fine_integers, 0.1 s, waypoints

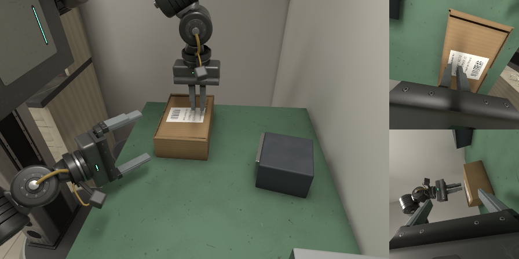R 465 -160 116, 68 73 0, 0 0 -100, 110. L 566 14 98, 0 0 -100, -100 -3 0, 12. Base. Camera 663 -566 474, -15 78 -61, 99 16 -3
46510,-15972,11588,-14915,5856,-5855,11000,56630,1381,9800,22536,-21867,-31,1250,0,0,0

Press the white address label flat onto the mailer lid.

46526,-15869,11598,-14868,5854,-5899,11000,56651,1468,7583,22506,-21797,-120,130,-35,0,2
